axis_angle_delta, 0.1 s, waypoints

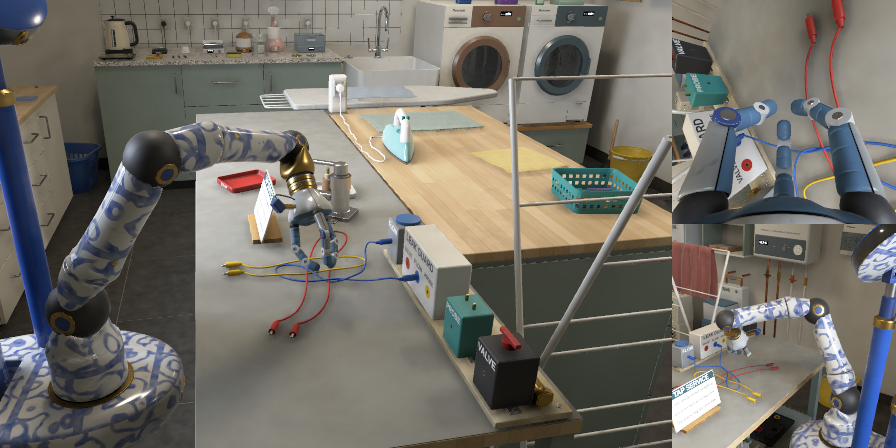R 527 25 91, 20 -65 -74, -21 71 -67, 20, tips 0 -18 147, 15 9 147, -15 9 146. Base. Camera 390 -1007 634, 14 90 -41, 99 -15 2

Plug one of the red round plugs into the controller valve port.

position: -1.6 -2.8 -1.1; rotation: 0.00 0.04 -1.00 14.0; gripper: 2.1; thumb: 0.0 -0.1 0.0; index: 0.0 0.0 0.0; middle: -0.1 0.0 0.0
base: 0.0 -0.1 0.0
